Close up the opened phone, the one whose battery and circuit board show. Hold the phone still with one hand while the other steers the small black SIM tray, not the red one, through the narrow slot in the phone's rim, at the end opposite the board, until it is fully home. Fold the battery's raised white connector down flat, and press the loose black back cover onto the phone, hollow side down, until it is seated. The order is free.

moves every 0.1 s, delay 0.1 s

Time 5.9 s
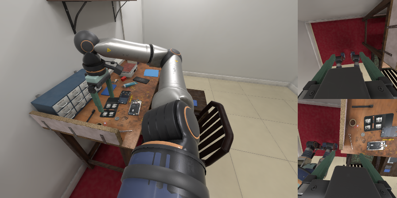C541 R453586341501600500522500597080e518546361 L393590263500600499523501597080e413540196

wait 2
R499501500499501500500
R498504501498502500500
R497506502498504500500
R497508503497506500500
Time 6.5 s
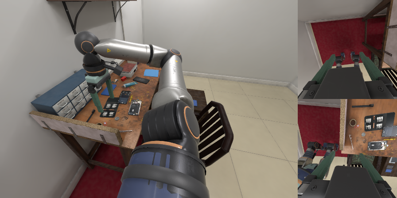C541 R452587341501600498525502597080e518547361 L393590263500600499522501597080e413540196

R496511503496508500500
R495513504495509500500
R494515506495510500500
R495518508494512500500
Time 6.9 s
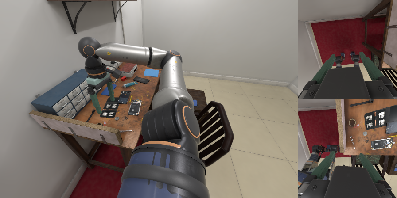C541 R450593343501600490538509592080e518548361 L393590263500600499522501597080e413540196

R496520510494514500500
R497521512494516499500
R498523514495516499500
R500525517496517499500
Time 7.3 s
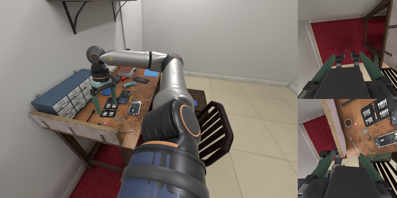C541 R449601347499598483556515582080e520550361 L393590263500600499522501597080e413540196

R502526520496519498500
R504526523497520498500e506505499
R507527525499520498500
R511527527500520497500e508497498 Le500500501
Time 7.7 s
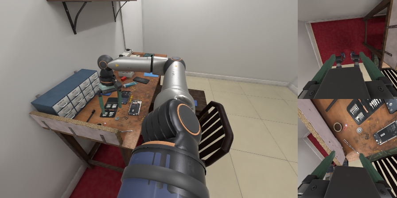C541 R450614358496598478579516559080e523554360 L393590263500600499522501597080e413540196

R514527529500520497500e508496498
R518530536501523496500e508493498 Le501500500
R523531541503525496500e510495498
R526529541504524495500e508494498 Le501500500
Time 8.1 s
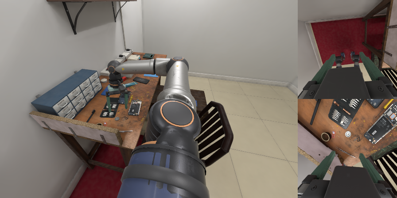C541 R455622367495598480591513540080e525553360 L393590263501600499522501597080e413541196

R524521535505519496500e506495497
R521516530505515497500e505495498
R521513529505514497500e504494499 Le501499500
R522512527505513497500e503493499
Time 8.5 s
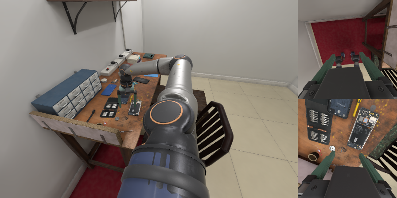C541 R465631383496599488599506512080e528551359 L393590263500600499522501597080e413540196

R520509523505510497500e504495498
R518506521505509497500e502496499
R516505518505508498500e502496499
R512503515504506499500e501494499
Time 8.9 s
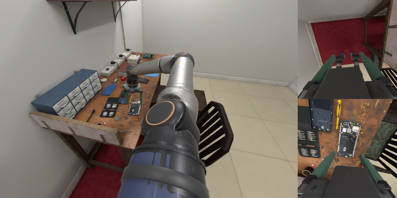C541 R473635393499600496600501497080e529548359 L393590263500600499522501597080e413540196

R510502511503504499500
R506501507
R503501503501501499500
hold
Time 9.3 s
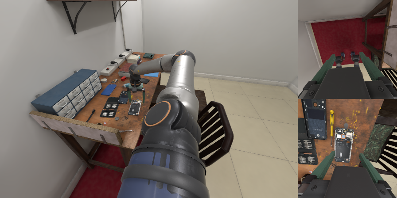C541 R477635398500600500600500492080e530547359 L393590263500600499522501597080e413540196

hold
hold
R500503501500500500460
R500506501500500500460
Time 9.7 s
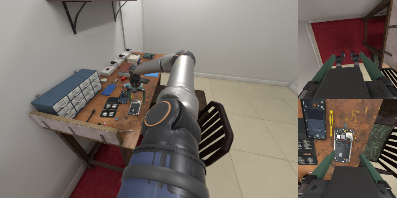C541 R477636398500600500600500491074e530547359 L393590263500600499522501597080e413540196

R500509502500500500460
R500512503500500500460
R500513504500501500460
R500513503500501500460
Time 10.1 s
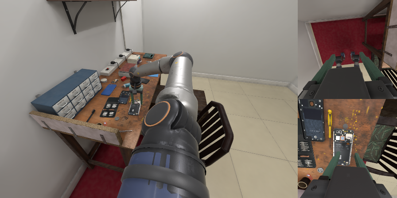C541 R477640399500600500600500491038e527549359 L393590263500600499522501597080e413540196

R501512503500500500462
R501511504
R500510505
R500508506
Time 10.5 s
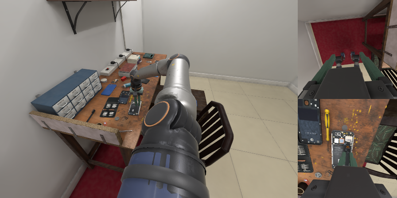C541 R477646400500600500600500491002e525551360 L393590263500600499522501597080e413540196

R501505508
R501503510
R501501511
R501501512
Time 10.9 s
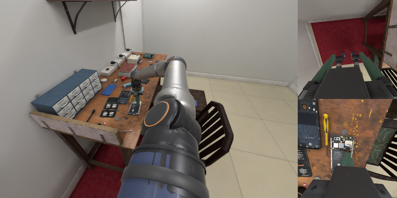C541 R478647404500600500600500491000e523553360 L393590263500600499522501597080e413540196

R501502510
R501502507
R500502503
R500503501
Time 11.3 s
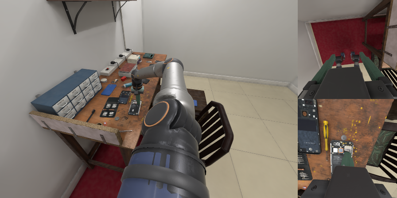C541 R478648408500600500600500491000e521555361 L393590263500600499522501597080e413540196

hold
hold
hold
R500499500500500500526
R499496498500498500500
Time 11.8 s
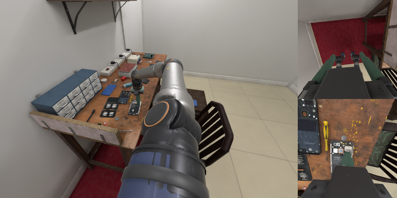C541 R478648408500600500600500491000e521555361 L393590263500600499522501597080e413540196

R495491492500493500500
R489487484500486500500
R482485474500478500500
R478487466500471500500
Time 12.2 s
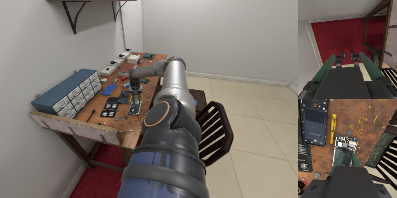C541 R473643401500600500599500512026e524552360 L393590263501600499522501597080e413540196

R474491461500467500500
R473495459500466500500
R474500461500468500500
R478503467500472500500
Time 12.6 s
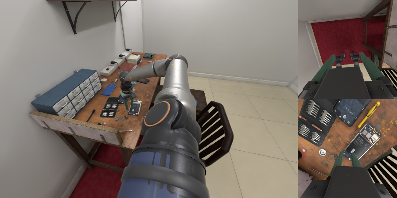C541 R462641384500600500582500557026e524552360 L393590263500600499522501597080e413540196

R484503477500480500500
R490502485500488500500
R495501492499494500500
hold
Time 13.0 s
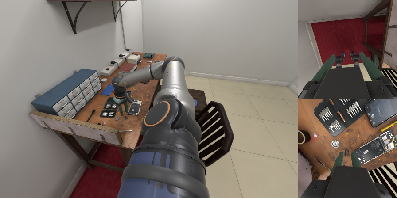C541 R457642376500600500567500574026e521554361 L393590263500600499522501597080e413540196

hold
R501505500
R501510500
R501515500
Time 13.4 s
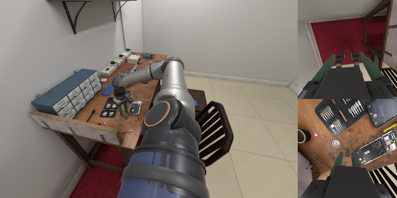C541 R458644376500600500568501574026e521554361 L393590263500600499522501597080e413540196

R501516500500499500500
R501513500
R500509500
R500506500
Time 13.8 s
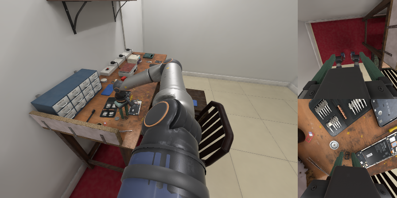C541 R458649376500600500567501574026e520556361 L393590263500600499522501597080e413540196

R500503500
hold
hold
R500502500500500500485
hold
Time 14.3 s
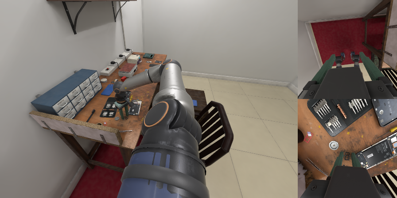C541 R458650376500600500567500574025e519556361 L393590263500600499522501597080e413540196

hold
R499502499500500500500
R500502500500500500496
R500502500500500500496
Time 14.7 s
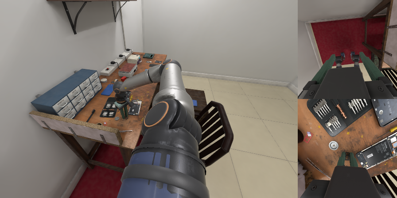C541 R458650376500600500567500574014e519556361 L393590263500600499522501597080e413540196

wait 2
R500499500 L504502507505499500460
R500495499500501500500 L508504515511499499460
R498485497500503500500 L515507526519498498460
R496476494500505500500 L522510536528497497460
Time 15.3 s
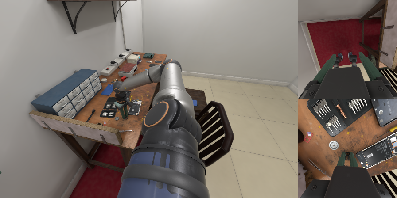C541 R458648376500600500568500573013e520555361 L395591267501599511521489597067e412543191

R494466491500509500500 L528511545535497496460
R492459487500513500500 L530510550539496495465
R490454485499515500500 L532509552541496495500e502557479
R490453484499515500500 L532508552542497494500e509564486
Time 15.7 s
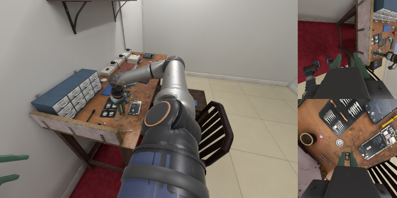C541 R455635372500600501577500564013e522552361 L406596285503585553515447584035e410555183

R489453483499516500500 L532507551542498493500
R489454482500516500500 L532506548541498493500
R486460478500516499500 L530505543538498494500
R483468474499516499500 L525504535533498495500
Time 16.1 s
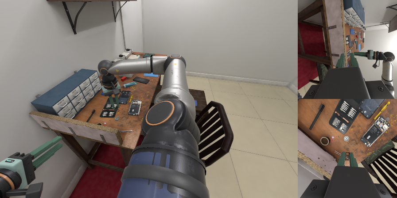C541 R451614365499600500590500544013e522551361 L419599307506539592506408539018e416583181

R478477468499516500500 L518503525525499496500
R475485463500516500500e469510503 L511502515515499498500
R473491459500516500500e464509501 L504502507507499499500
R472494457500516501500 L502502502
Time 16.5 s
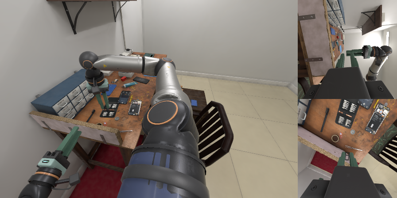C541 R442604351500600500598500521013e511555362 L427600318505502600500400502018e424595187

R475495462499514500500
R478496468499512500500
R484497476500509500500
R491498485500506501500
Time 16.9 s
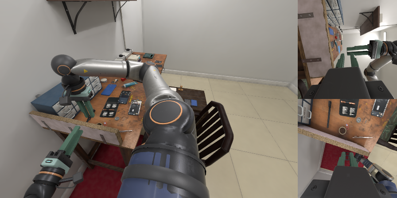C541 R430601333500600500600500499013e492559359 L428600319505500600500400500018e425595188

R496499493
hold
hold
hold
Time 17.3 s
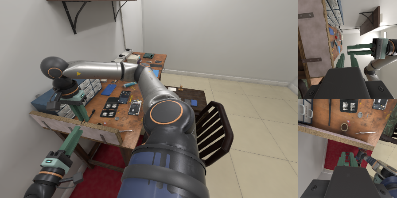C541 R428600330500600500600500495013e491560359 L428600319505500600500400500018e425595188

L500500503
L500500506
L501499510501500501500
L500500512
L500500511
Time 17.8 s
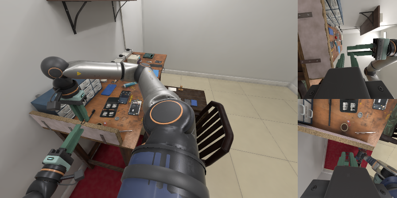C541 R428600330500600500600500495013e491560359 L428600322505500600501400499018e424594192

L500500510
L501500507
L501500504
hold
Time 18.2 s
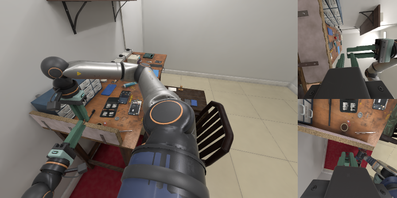C541 R428600330500600500600500495013e491560359 L428600326505499600501400499018e425592195

L500500501
hold
hold
L500500500500500500482
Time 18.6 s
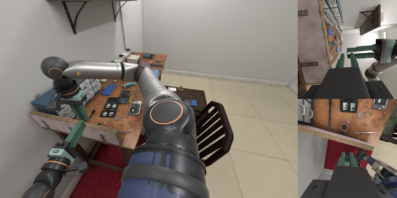C541 R428600330500600500600500495013e491560359 L428600326505500600501400500018e425592196

hold
hold
hold
hold
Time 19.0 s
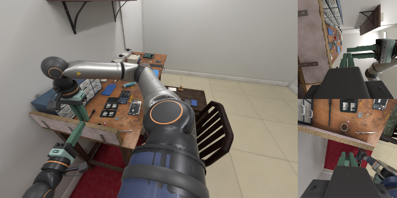C541 R428600330500600500600500495013e491560359 L428600326505500600501400500001e425592196

hold
R500500500500500499511
hold
R500500500500500500500
hold
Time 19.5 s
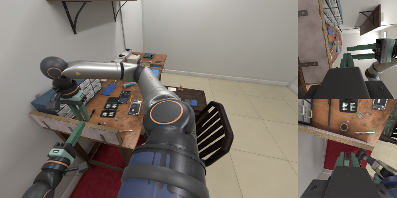C541 R428600330500600500600500495024e490560359 L428600326505500600501400500001e425592196

hold
hold
R500500504500500500540
R501499509500500500540
R504499517500500500540
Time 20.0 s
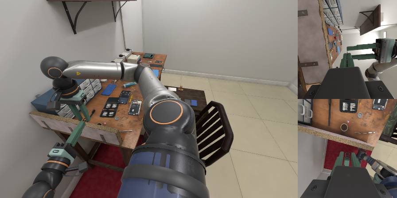C541 R428600331500600500600500495030e491559359 L428600326505500600501400499001e425592196

R508500525500500500540
R515501533500501500537
R523503538
R529506540
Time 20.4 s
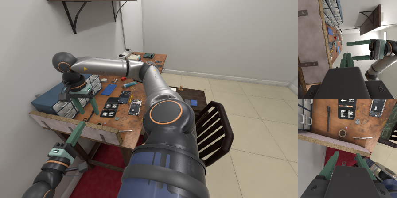C541 R433600343500600500600500494066e502557361 L428600326505500600501400500001e425592196

R533507542
R534509542500501500500
R533511541
R531517538
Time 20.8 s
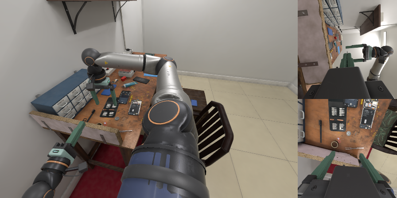C541 R445603359500600500600500494080e516553361 L428600326505500600501400499001e425592196

R528524535
R526532533500501500500
R523536530
R523539529501501500500
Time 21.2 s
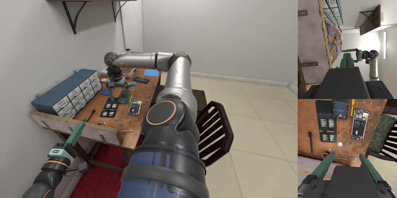C541 R458614375500600499600500493080e527548359 L428600326505500600501400499001e425592196

R522539528
R521536526500501500500
R518530522
R513522516
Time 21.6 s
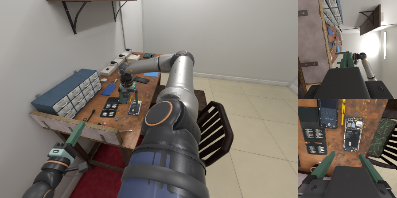C541 R469632389500600499600500491080e528548359 L428600326505500600501400500001e425592196

R507514510
R503507504
hold
hold
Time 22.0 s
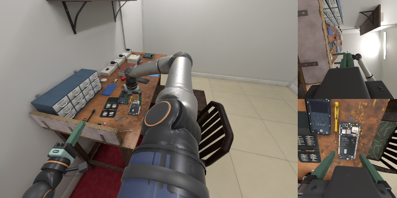C541 R472637393500600499600500491080e528548359 L428600326505500600501400500001e425592196

hold
R500504500
R500509500
R500516500
R500520500
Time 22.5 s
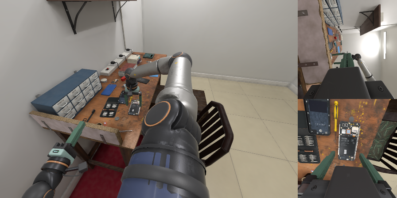C541 R472640393500600500600500491080e527550360 L428600326505500600501400499001e425592196

R499519500
R500516500
R500512500
R500508500
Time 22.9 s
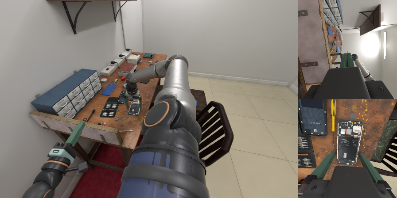C541 R472648393500600500600500491080e524552360 L428600326505500600501400500001e425592196

R500505500
R500503500
hold
hold
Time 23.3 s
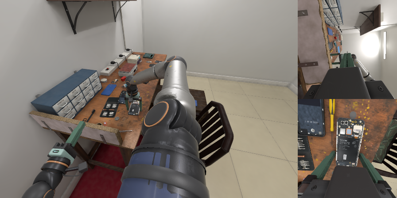C541 R472650393500600500600500491080e523553360 L428600326505500600501400499001e425592196

R500501501500500500460
R500501501500500500460
R500501500500500500460
R499501500500500500490
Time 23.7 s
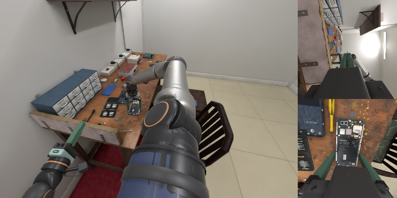C541 R472650393500600500600500491074e523553361 L428600326505500600501400499001e425592196

R499501500500500501490
R499501500500500500490
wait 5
R500498500
R500495499500499500500
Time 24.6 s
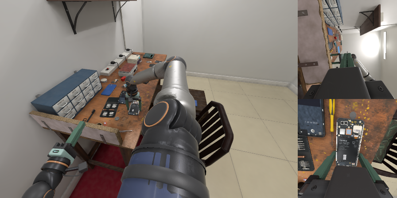C541 R471650393500600500600500491073e523553361 L428600326505500600501400499001e425592196

R497486497501496501500
R493478494501492501500
R488470490500486500500
R483464486500480499500
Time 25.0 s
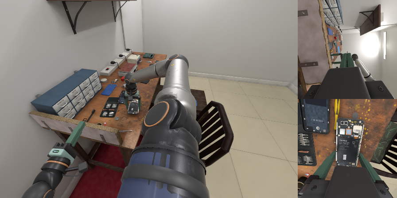C541 R470644391500600500600500497073e525551360 L428600326505500600501400499001e425592196

R480460483500476499500
R477458481500474500500
R476457480500473500500
R476458480500473500500
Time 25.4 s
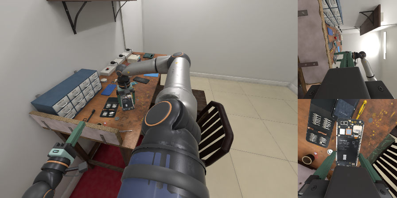C541 R462627384500600500595500531073e526549360 L428600326505500600501400499001e425592196

R476459480500473500500
R475463478500473500500
R471469476500473500500
R468477473500473500500e470510504
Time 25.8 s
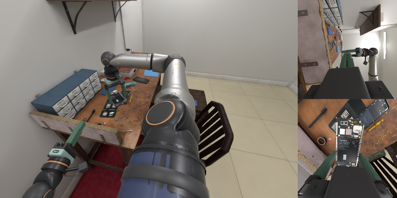C541 R451610375500600500574500567073e521552361 L428600326505500600501400499001e425592196

R464485470500473500500e465509503
R461491468501473500500e461507501
R461493468501474500500e460508498
R463493468500475501500
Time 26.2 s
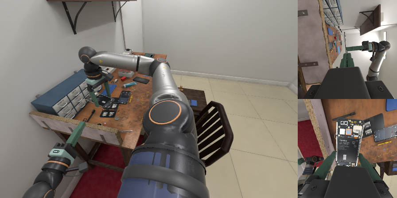C541 R436603362500600500541500591073e506556362 L428600326505500600501400500001e425592196

R469495470500479501500
R475497473500484500500
R485498478500490500500
R492499483500495501500
